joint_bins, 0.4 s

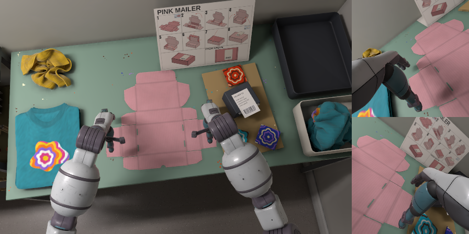R joints 72 22 -32 76 27 -82 25, 898 -204 856, -14 -1 -99, 99 -3 -14, 119, tips 21 -14 152, 30 130 154, 6 130 154. L joints 76 25 -39 73 34 -78 24, 911 203 859, -14 1 -99, -99 3 14, 119, tips 21 14 152, 30 -130 154, 6 -130 154. Torso joints 462. Base. Camera 557 -27 2106, 30 -4 -95, -13 -99 0

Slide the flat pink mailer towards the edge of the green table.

121 126 126 120 124 141 127 255 128 128 128 128 128 128 128 128 128 120 126 126 121 125 141 125 255 128 128 128 128 128 128 128 128 128 129 128 128 128
